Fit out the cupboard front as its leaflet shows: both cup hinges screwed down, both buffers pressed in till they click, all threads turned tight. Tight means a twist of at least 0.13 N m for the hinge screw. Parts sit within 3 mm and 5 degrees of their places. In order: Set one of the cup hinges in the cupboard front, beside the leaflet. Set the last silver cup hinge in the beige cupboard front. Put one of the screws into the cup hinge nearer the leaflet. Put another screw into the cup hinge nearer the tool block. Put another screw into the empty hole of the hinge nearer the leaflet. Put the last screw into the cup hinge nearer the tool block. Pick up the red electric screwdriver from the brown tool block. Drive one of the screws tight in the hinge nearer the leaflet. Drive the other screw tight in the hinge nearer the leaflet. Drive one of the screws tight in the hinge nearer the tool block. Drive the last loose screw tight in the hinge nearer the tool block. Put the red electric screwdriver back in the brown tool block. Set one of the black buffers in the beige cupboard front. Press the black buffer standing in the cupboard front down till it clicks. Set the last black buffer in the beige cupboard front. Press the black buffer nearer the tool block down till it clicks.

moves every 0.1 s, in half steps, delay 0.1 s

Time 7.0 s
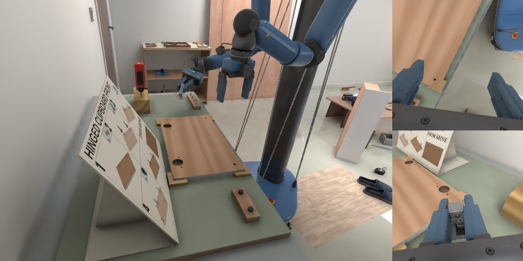C530 R483582493442525423419480555022e589538565 L533568424496600501587503548094e604534457

R491482517499530505500
R493484511500520504500
R494484510502518503500
R494486510504518502500
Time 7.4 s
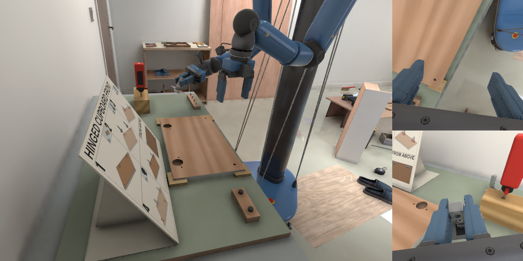C530 R480577496425521438434479572022e591536570 L532568425496600501587503548094e604534457

R496486509504518502500
R494480510500520504500
R494474513499524503500
R494476513497526499500
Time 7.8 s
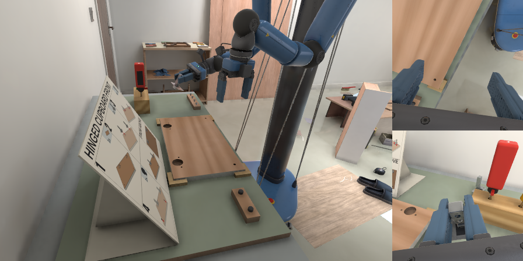C530 R479573498416521450446476581022e589536574 L533568424496600501587503548094e604534457

R494478513496526498500
R492474514496532493500
R490462518489546481500
R492460521483556468500
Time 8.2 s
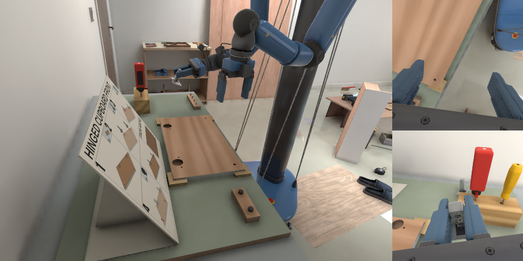C530 R477567501407524471466481592022e584537575 L533568425496600501587503548094e604534457

R495464519483556459500
R499470514484550456500
R502478508488536463500
R503484505490522476500
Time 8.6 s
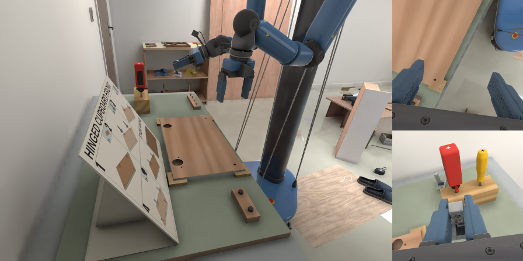C530 R476560504413550502502498600022e575540566 L532568424496600501587503548094e604534457

R500490504496510489500
hold
hold
hold
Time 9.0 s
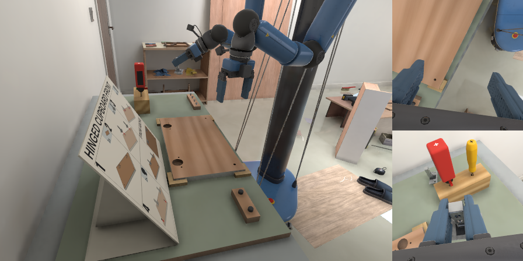C530 R476559505418557507508500600022e573540564 L532568425496600501587503548094e604534457

B501501501
B504504504
B509511509
R502500499500500500500 B515518515
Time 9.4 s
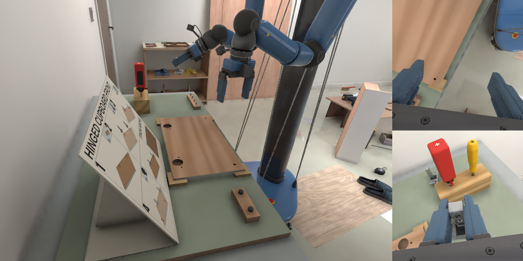C530 R476559503418557506507500600022e572540560 L533568423496600501587503549094e605534454

R503500494 B520524520
B525529525
B528534529
B531538532
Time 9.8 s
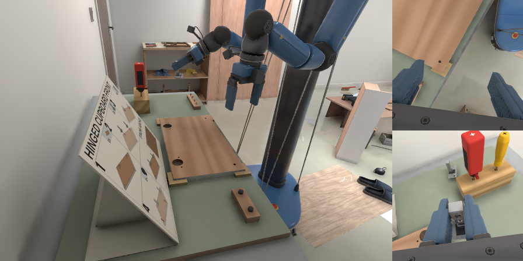C530 R478559478418557500500500600022e570540540 L540568402496600501584503555094e610534437

B532539533
B532540534
B532541534
B532540534
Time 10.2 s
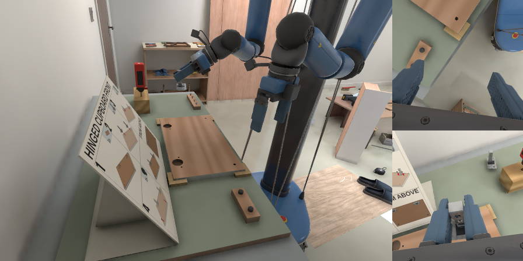C530 R484559441418557492490500599022e569540512 L554568372496600500577503563094e619534413

B531537532
B528533529
B524529525
B520524521
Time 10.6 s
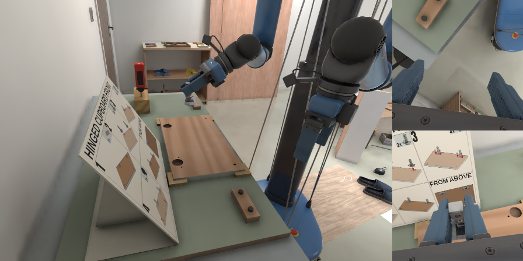C530 R493559406419557484481500598022e570540487 L569569345495600501571503570094e630534394

R501496509 B515518516
B510512510
B504505505
hold
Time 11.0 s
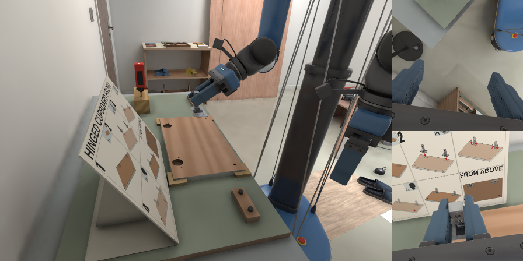C530 R498559392420557481476500597022e571540478 L577568334495600500568503573094e634534387

hold
hold
hold
hold
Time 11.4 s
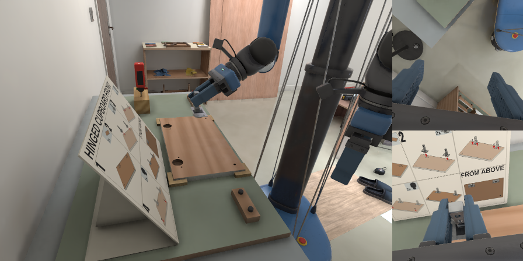C530 R498559393420557480476501597022e571540479 L577568335496600500568503573094e634534388

hold
hold
hold
hold
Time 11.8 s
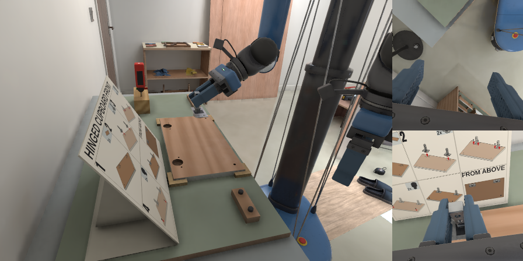C530 R498559392420557480476500597022e571540478 L577568334495600500568503574094e634534388

hold
R500506500e500506500 L500506500e500506500
R502518499e500520500 L502520499e500520500
R502534499e500534500 L502534499e500534500
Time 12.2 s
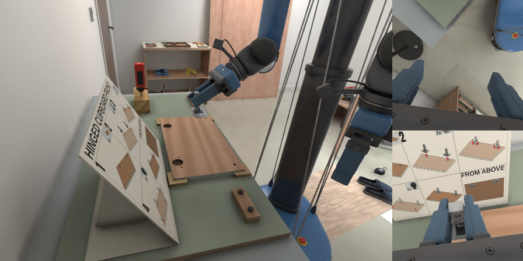C530 R498560393420557480476500597022e571542479 L577569334495600500568503574094e634536388

R500546500e501540502 L500546500e501542502
R500550500e501540502 L498552501e501542502
R500544500e500540500 L500544500e501540502
R501538502e500540500 L500538500e500540500
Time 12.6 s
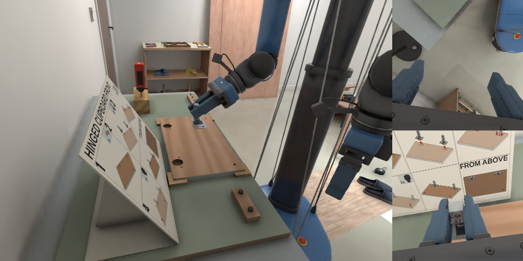C530 R498571393420557480476500597022e571551479 L577580334496600500568503574094e634545388

R501538502e500540500 L500538500e500540500
R500536500e500540500 L500536500e500540500
R500536500e499540498 L500536500e500540500
R500532500e499540498 L500532500e499540498
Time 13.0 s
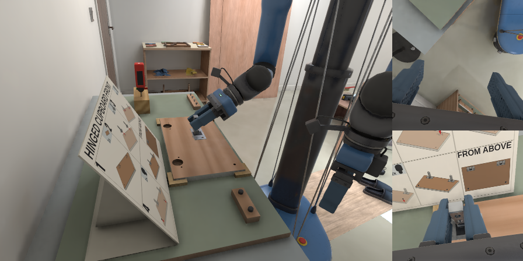C530 R498579393420557480476500597022e571560479 L577589334495600500568503574094e634554388

R500522500e499536498 L500522500e498534497
hold
hold
hold
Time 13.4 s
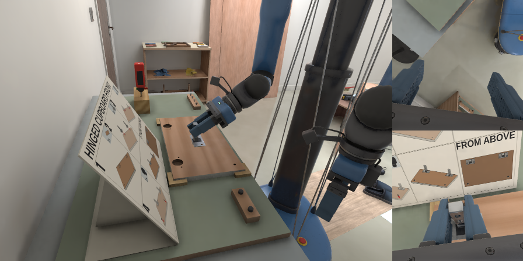C530 R498583393420557480476500597022e571565478 L577592334495600500568503574094e634558387

hold
hold
R500528500
R500556500
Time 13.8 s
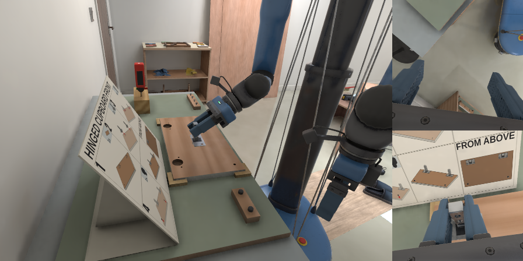C530 R498584393420557480476500597022e571565479 L577592334495600500568503574094e634558388

R501558502
R503548501
R503528501
hold
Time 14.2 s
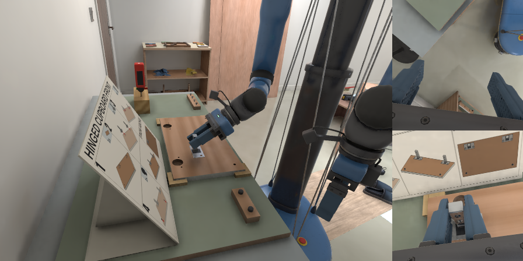C530 R498596393420557480476500597022e572564480 L577593334496600500568503574094e634558388

R500500500
R500500500502500499500
hold
R500498500
